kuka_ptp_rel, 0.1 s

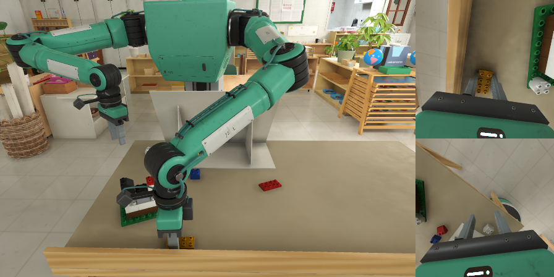R joints 80 43 -98 122 -104 81 110, 452 -150 847, -1 0 -100, -49 -87 0, 46. L joints 81 20 -107 59 92 -68 -33, 726 159 752, 0 0 -100, -96 -28 0, 31. Torso joints 610. Base. Camera 1081 336 1211, -86 -23 -45, -25 97 -1

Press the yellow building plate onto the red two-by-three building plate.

L: PTP_REL {A1 0.49, A2 0.24, A3 0.20, A4 0.58, A5 0.07, A6 -0.53, A7 0.74}
L: GRIP(16.8)
